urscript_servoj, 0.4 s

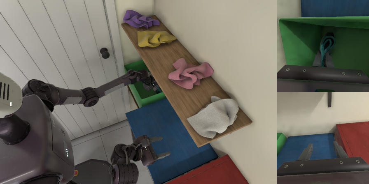R joints 31 48 -42 136 -41 -79 100, 510 -129 1032, 88 0 -47, 0 -100 0, 63. L joints 36 14 3 54 -26 -57 -72, 723 335 802, 52 0 -85, -85 0 -52, 10. Torso joints 721. Base. Camera 335 -364 1800, 20 58 -79, 93 -38 -5
servoj([0.5425, 0.8317, -0.7288, 2.3732, -0.7198, -1.3793, 1.7467]) # right
rq_move(108) # right
servoj([0.6345, 0.2457, 0.0518, 0.9375, -0.4534, -0.9864, -1.2614]) # left
rq_move(232) # left
set_torso([0.721])
set_base([0.000, 0.000, 0.0000])

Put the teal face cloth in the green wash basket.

servoj([0.7093, 0.2377, 0.0470, 0.8031, -0.4850, -1.1227, -1.2605]) # left
rq_move(242) # left
set_base([0.000, 0.000, -0.0003])
